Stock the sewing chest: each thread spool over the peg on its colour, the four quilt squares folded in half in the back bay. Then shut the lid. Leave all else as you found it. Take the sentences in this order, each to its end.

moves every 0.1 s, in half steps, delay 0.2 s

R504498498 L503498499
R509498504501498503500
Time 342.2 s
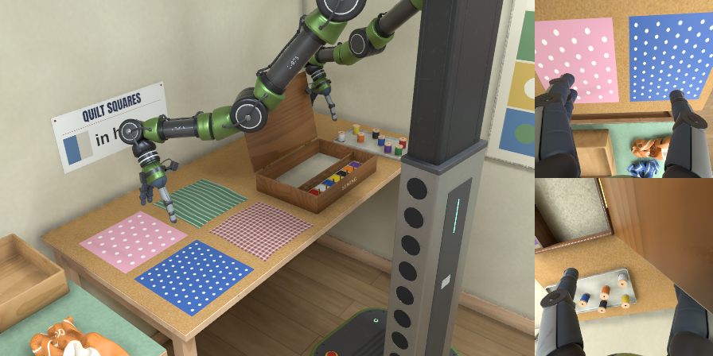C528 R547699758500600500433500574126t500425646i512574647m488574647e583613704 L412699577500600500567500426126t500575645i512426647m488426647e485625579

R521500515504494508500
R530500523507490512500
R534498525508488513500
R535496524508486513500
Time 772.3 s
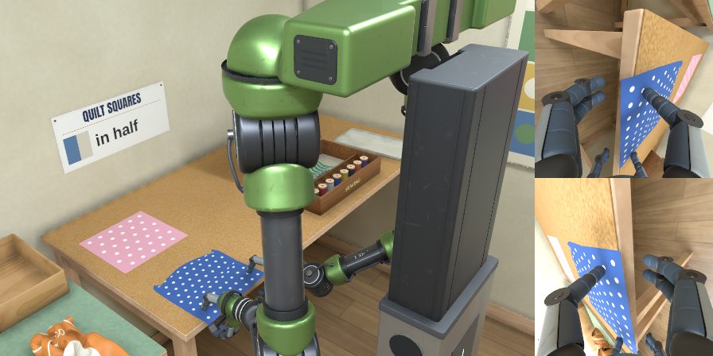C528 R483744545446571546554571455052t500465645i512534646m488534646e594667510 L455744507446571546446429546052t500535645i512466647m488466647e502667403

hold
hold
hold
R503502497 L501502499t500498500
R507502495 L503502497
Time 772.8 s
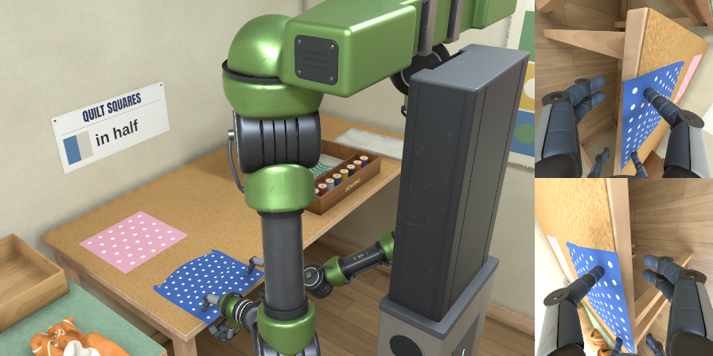C528 R483744545446570546554571455053t500464645i512534646m488534646e593668510 L455744507446570546446429545053t500537646i512466647m488466647e502667404

R512502489 L505502494
R518500486t500503500 L507500493t500497500
R520500483 L509500492
R523500483t500504500 L511500491t500496500
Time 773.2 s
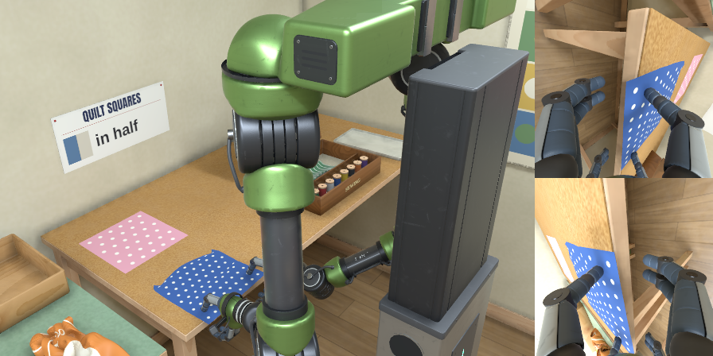C528 R484745544446570546554571455055t500462646i512534646m488534646e593668510 L455745507446570546446429545054t500538646i512466647m488466647e502667404

R520500483 L509500492t500496500
R516500488t500504500 L508500494t500496499
Lt500495499
Rt500505499
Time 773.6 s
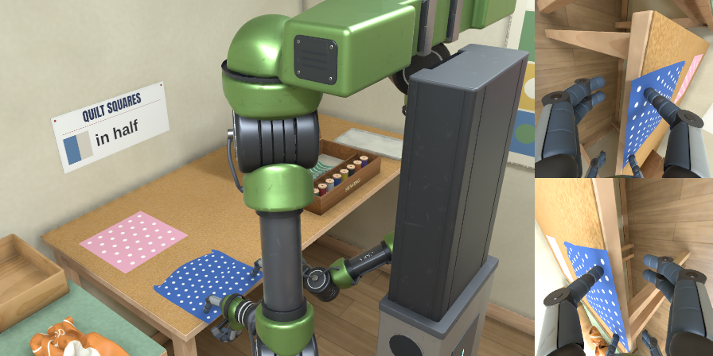C528 R487745542446571546554571455055t500462646i512534646m488534646e596667512 L456745506446570546446429546054t500537646i512466647m488466647e502667403

R503502497t500506499
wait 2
Lt500495499
R501496501497500497500 L500496497497498497500
R500488500492500491500t500506499 L500488497491498492500
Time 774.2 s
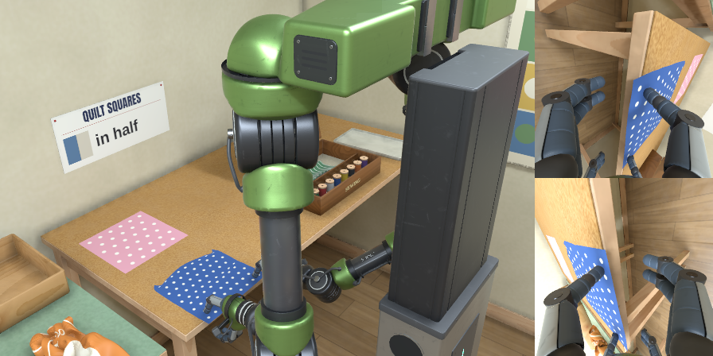C528 R488744541446570546554571455053t500464645i512534646m488534646e597667512 L457744506446570546446429546053t500536645i512466647m488466647e502667402

R501476501486500482500 L501476496485498484500t500495500
R499466501479500476500t500504500 L501466499479500476500
R499460501473500470500t500501500 L500460500476500470500t500500501
R496460502473500468500t500497500 L500460503474500466500t500503500
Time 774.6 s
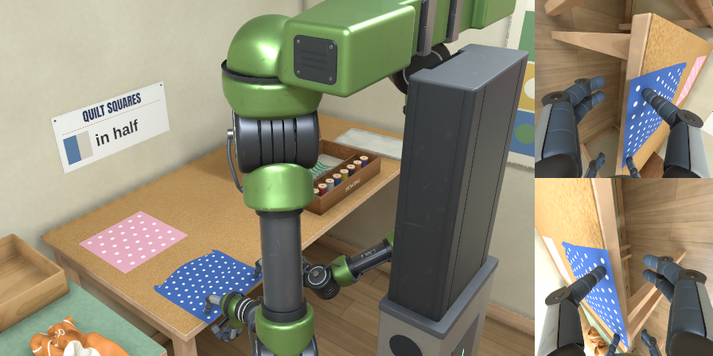C528 R488743541449574544557567452049t500468645i512534646m488534646e598666512 L457743505448574543443433548049t500533645i512466647m488466647e502667401

R493464502471498466500t500496500 L499464504472500465500t500504500
R492470503471498466500 L498470506471502463500
R489474503470498465500 L496474507471502463500
R490478505470498465500 L495478509471502463500
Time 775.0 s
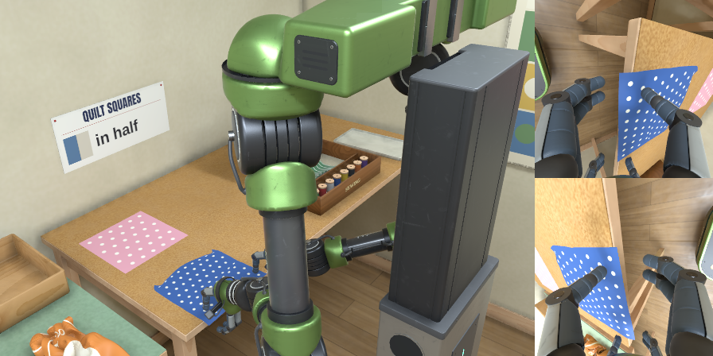C528 R488738542464587532566549443050t500467645i512534646m488534646e600666509 L457738505462587531433451555051t500534645i512466647m488466647e505666399

R488482505468498464500 L495482509471502463500
R488486505468498464500 L495486509471502463500
R486490506468498464500 L492490509468502464500
R484492509470498465500 L491492510468502464500
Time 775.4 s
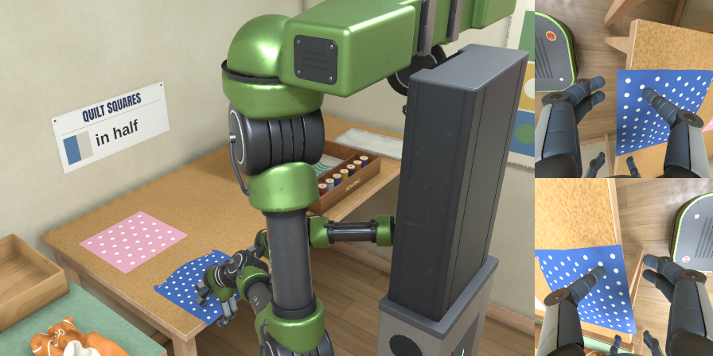C528 R487734543481597517573525437052t500465645i512534646m488534646e593667506 L456734506481597516425475561052t500535645i512466647m488466647e507668406

R482496514470498465500 L489496512470502465500
R480500517471500466500 L487500512472502465500
R481506515476500473500 L488506511477502472500
R489516509 L492516506
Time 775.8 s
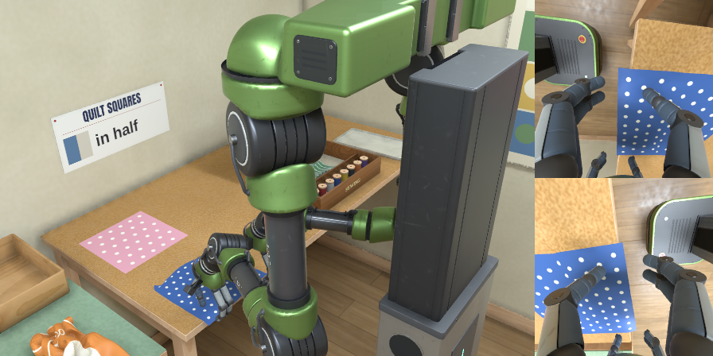C528 R485734544501600500576499435052t500465645i512534646m488534646e580670508 L455733507501600499423501564052t500535645i512466647m488466647e504670418

R497518503 L499518501
R501514499498500496500 L501514499
hold
Rt500499501
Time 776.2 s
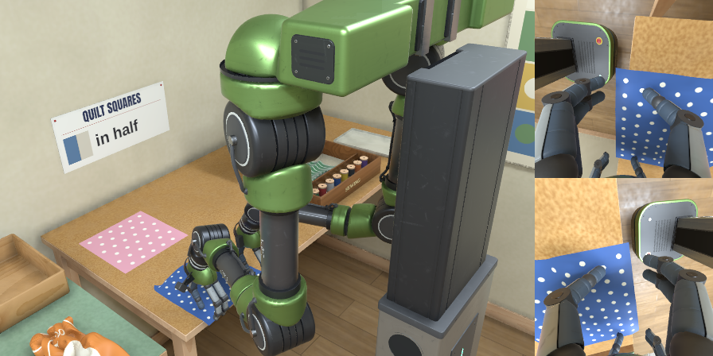C528 R483736546513599489575483436052t500465645i512534646m488534646e570670511 L453736508513599489425517564052t500535645i512466647m488466647e500670427

Rt500499501
hold
hold
R507504495t500498501 L504504498t500501501
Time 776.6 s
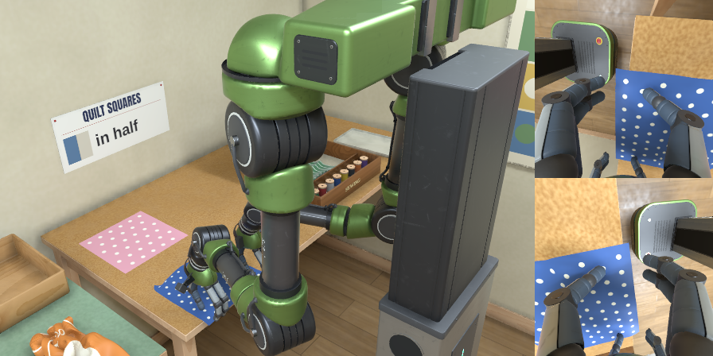C528 R483736546513599490575483436052t500465645i512534646m488534646e569670511 L453736508513599489425516564052t500535645i512466647m488466647e500670427

R509504492 L507504495
R513504488t500497501 L508504494
R518506486 L511504491
R522506482 L512504489t500501501
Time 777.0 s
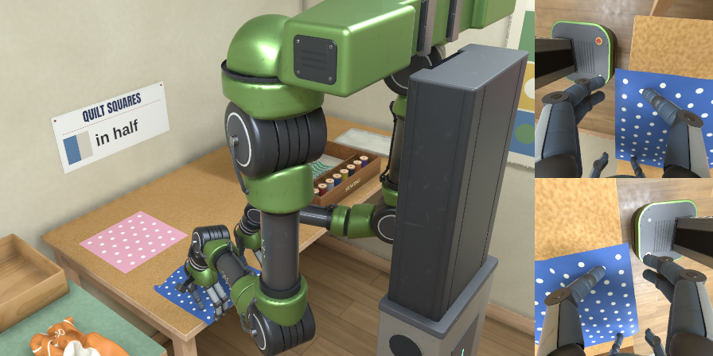C528 R483736546513599490575484436053t500464646i512534646m488534646e570670511 L453736508512599490425516564052t500535645i512466647m488466647e500670427

R523506480t500502500 L512504489
R523506480 L512506489
R520508483t500506500 L511506491t500497500
Rt500507500 Lt500495500
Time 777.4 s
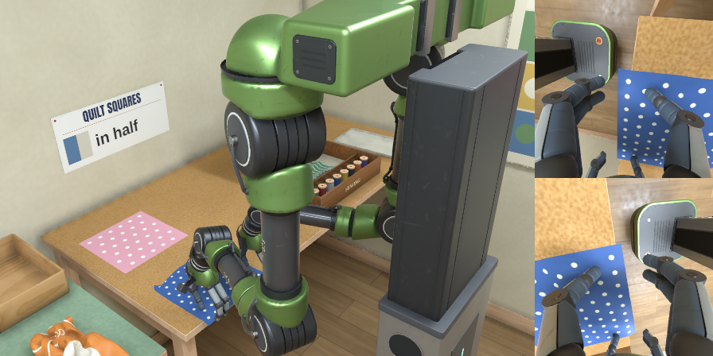C528 R485735544512599490575484436058t500459646i512534646m488534646e573670510 L454735508512599490425516564056t500539646i512466647m488466647e500670425

Rt500508500 Lt500494499
Rt500509499 Lt500493499
Rt500509499 Lt500493499
Rt500508499
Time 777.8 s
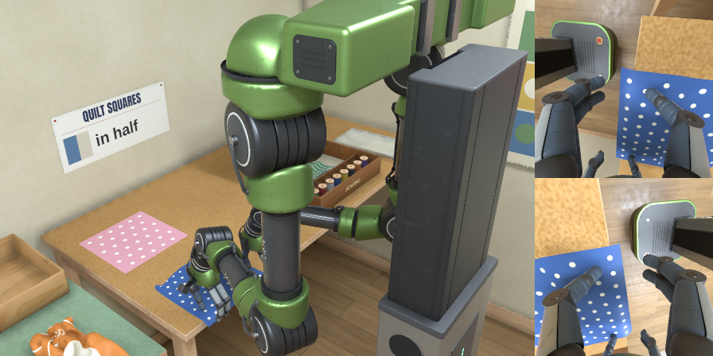C528 R486736542512599490575484436056t500461646i512534646m488534646e574670510 L455736507512599490425516564055t500538646i512466647m488466647e501670425

Rt500506500 L505504494t500495500
hold
R505504497499500499500
Rt500503500
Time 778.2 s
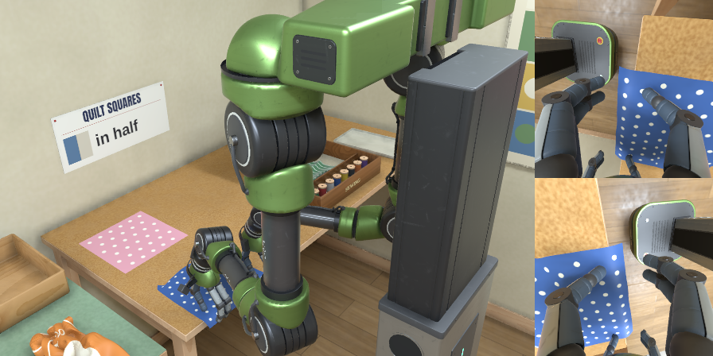C528 R487736542513599490575484436051t500466645i512534646m488534646e575670510 L455736507512599490425516564051t500534645i512466647m488466647e501670425

Lt500498500
R505500497t500502500 L504500496
R507492495 L504492496t500499500
R507486495501500501500t500501500 L505486494501500501500
R507482495508500509500t500499500 L507482495508500509500t500501500
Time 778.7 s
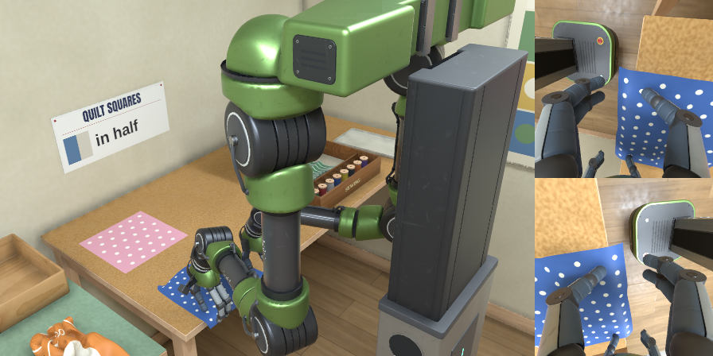C528 R487736542513599490575484436050t500467645i512534646m488534646e575670510 L455736507513599489425516564050t500533645i512466647m488466647e501670425

R508488494514500518500t500497500 L509488492514500518500t500502500
R511496491523500526500t500497500 L512494489521500527500
R512502489526500531500 L516502485526498531500t500502500
R512504489529500534500 L518504486529500534500
